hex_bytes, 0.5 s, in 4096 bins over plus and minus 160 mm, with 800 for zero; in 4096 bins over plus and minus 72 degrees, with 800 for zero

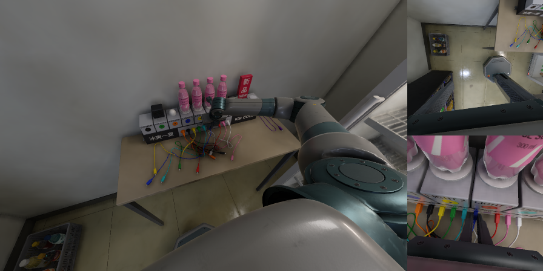R 40 625 601, -12 91 39, 95 0 30, 12. L -583 178 23, 8 99 -9, 88 -3 47, 128. Base. Head -27 50. Camera 684, 0 76 64, 100 0 0

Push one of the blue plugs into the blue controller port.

7FC8057FF8027FB7F5CA98008008008008008000007FC8017FF800800
